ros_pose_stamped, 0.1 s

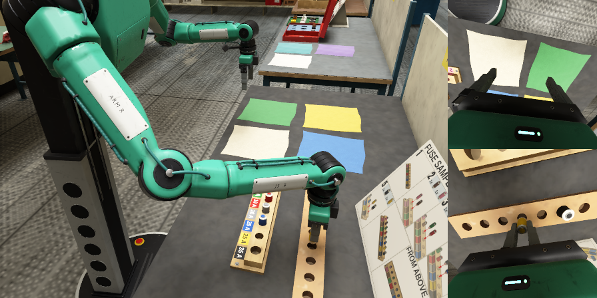R 648 -240 874, 0 1 -100, 15 99 1, 21. L 429 459 1022, 1 0 -100, 16 99 0, 110. Base. Camera 501 -900 1555, -11 84 -54, 99 12 -3
right_pose: {position: {x: 0.6482, y: -0.2401, z: 0.8738}, orientation: {x: -0.076, y: -0.997, z: -0.003, w: 0.001}}
right_gripper: {position: 0.0205}
left_pose: {position: {x: 0.4286, y: 0.4586, z: 1.0217}, orientation: {x: 0.080, y: 0.997, z: 0.000, w: 0.003}}
left_gripper: {position: 0.1100}
base: {forward: 0.0000, left: 0.0000, turn_left: 0.000}

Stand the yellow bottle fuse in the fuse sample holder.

right_pose: {position: {x: 0.6397, y: -0.2395, z: 0.9020}, orientation: {x: -0.076, y: -0.997, z: -0.004, w: 0.002}}
right_gripper: {position: 0.0156}
left_pose: {position: {x: 0.4283, y: 0.4583, z: 1.0217}, orientation: {x: 0.080, y: 0.997, z: 0.000, w: 0.003}}
